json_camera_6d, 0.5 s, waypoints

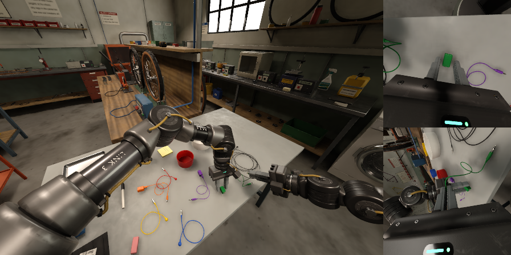R 260 200 545, -68 2 73, 32 91 28, 4. L 145 287 614, 8 94 34, -95 17 -26, 32. Base. Camera 601, 0 -83 -56
{"right": {"position": [0.260, 0.200, 0.545], "rotation": [0.655, -0.424, 0.625, 0.321, 0.906, 0.278], "gripper": 0.004}, "left": {"position": [0.145, 0.287, 0.614], "rotation": [0.301, 0.300, -0.905, -0.950, 0.173, -0.258], "gripper": 0.032}, "base": [0.000, 0.000, 0.000]}

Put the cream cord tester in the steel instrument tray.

{"right": {"position": [0.260, 0.200, 0.544], "rotation": [0.655, -0.424, 0.625, 0.321, 0.906, 0.278], "gripper": 0.000}, "left": {"position": [0.090, 0.216, 0.582], "rotation": [0.633, 0.276, -0.724, -0.772, 0.296, -0.562], "gripper": 0.074}, "base": [0.000, 0.000, 0.000]}
